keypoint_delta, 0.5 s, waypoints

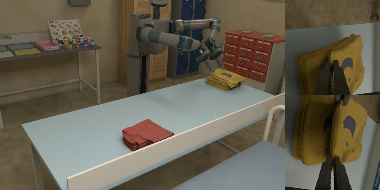R 592 666 2111, 51 71 -49, 46 -70 -54, 7. L 700 668 2203, 37 71 -60, 46 -70 -55, 7. Base. Camera 779, 1 39 92, 100 -3 0

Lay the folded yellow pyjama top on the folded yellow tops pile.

R480529524507488491502493497 L479529524503493497509488490 B499500501
